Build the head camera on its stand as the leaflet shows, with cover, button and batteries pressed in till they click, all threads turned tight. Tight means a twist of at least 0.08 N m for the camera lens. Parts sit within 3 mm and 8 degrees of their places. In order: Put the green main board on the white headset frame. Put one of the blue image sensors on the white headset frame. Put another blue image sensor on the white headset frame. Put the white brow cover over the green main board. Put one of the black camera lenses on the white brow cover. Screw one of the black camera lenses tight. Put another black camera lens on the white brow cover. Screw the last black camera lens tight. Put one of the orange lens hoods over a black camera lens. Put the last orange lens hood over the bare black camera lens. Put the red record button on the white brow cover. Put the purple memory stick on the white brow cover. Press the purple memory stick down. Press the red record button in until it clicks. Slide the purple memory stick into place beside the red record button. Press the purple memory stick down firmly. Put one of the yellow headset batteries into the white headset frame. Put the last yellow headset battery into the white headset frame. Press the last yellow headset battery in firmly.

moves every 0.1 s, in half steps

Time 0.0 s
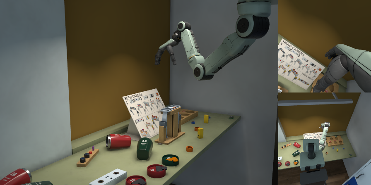C509 R545520709500600500417500555115t519487648i527625649m505626650r484626645e596531650

hold
R504514493
R514536481
R521558469
R525574461
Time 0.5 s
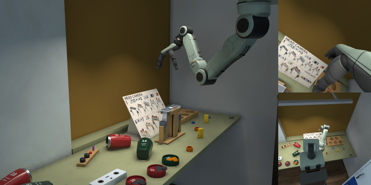C509 R548529704500600500417500555115t519487648i527625649m505626650r484626645e599538646

R528582458
R528584458
R528586458500502500500
R528586458500506500500
R526586458498510499500
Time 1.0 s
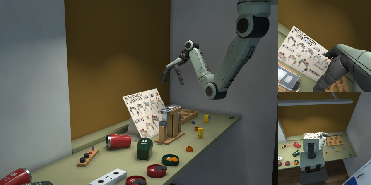C509 R556553693499600501419499558115t519487648i527625649m505626650r484626645e609556628

R526586459498514499500
R525586461501514498500
R525586461501514498500
R522580465500512500500
R521572470500510500500
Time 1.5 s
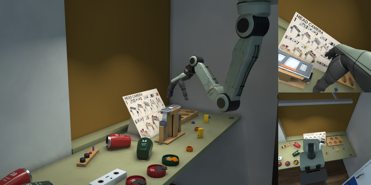C509 R563576683500600500426499568115t519487648i527625649m505626650r484626645e619568605

R514560479498508499500
R510548486500506500500
R504532493
R501514496
hold
